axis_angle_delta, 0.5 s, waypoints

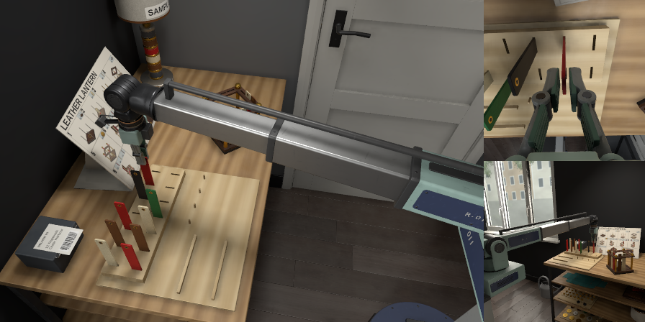R 1010 -184 158, 0 0 -100, 1 -100 0, 11. Base. Camera 604 458 917, 12 -66 -74, -98 -19 1

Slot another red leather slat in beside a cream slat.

position: -0.1 -0.2 2.6; gripper: 0.0
base: 0.0 0.0 0.0
